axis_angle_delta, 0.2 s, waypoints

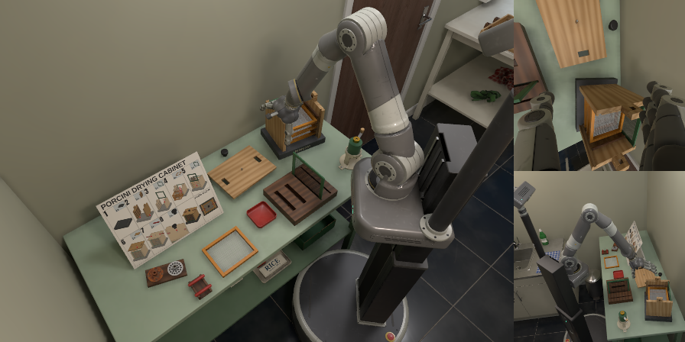R 443 -391 252, 28 -31 -91, 52 -74 42, 152, tips 0 -93 176, 30 91 178, 0 90 178, -30 90 178. Base. Camera 371 781 1357, 9 -63 -77, -99 -13 -1

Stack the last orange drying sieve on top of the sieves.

position: 1.4 5.1 -0.1; rotation: 0.84 0.34 0.42 4.7; thumb: 0.0 0.0 0.0; index: 0.0 -0.1 0.0; middle: 0.0 0.0 0.0; ring: 0.0 0.0 0.0
base: 0.0 0.0 0.0
